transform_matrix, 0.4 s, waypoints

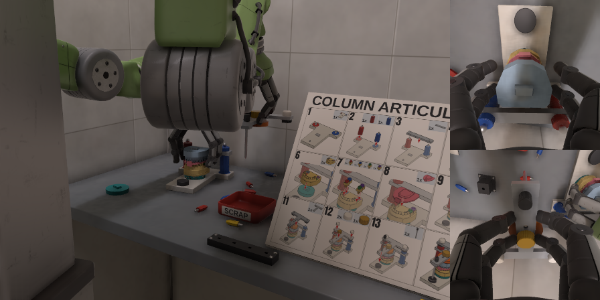R 576 -162 191, 26 -4 -97, 13 99 0, 22, tips 18 -17 146, 18 20 146, -18 20 146, -18 -18 146. L 614 -3 63, -1 0 -100, 13 99 0, 74, tips 18 45 147, 18 -45 147, -18 -45 147, -18 45 147. Base. Camera -383 -356 364, 93 26 -25, 27 -96 1
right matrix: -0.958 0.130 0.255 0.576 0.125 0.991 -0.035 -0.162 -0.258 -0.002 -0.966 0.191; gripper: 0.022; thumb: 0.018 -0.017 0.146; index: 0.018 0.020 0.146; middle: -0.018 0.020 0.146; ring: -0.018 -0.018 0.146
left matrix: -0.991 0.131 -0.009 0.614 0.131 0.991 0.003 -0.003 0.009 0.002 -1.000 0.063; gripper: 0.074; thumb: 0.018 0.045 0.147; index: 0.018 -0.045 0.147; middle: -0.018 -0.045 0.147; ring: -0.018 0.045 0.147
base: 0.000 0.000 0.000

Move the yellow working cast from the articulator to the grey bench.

right matrix: -0.957 0.130 0.258 0.576 0.125 0.991 -0.036 -0.162 -0.261 -0.003 -0.965 0.192; gripper: 0.007; thumb: 0.018 0.005 0.136; index: 0.018 -0.012 0.130; middle: -0.018 -0.012 0.130; ring: -0.018 0.011 0.131
left matrix: -0.991 0.131 -0.004 0.613 0.131 0.991 0.000 -0.003 0.004 -0.001 -1.000 0.041
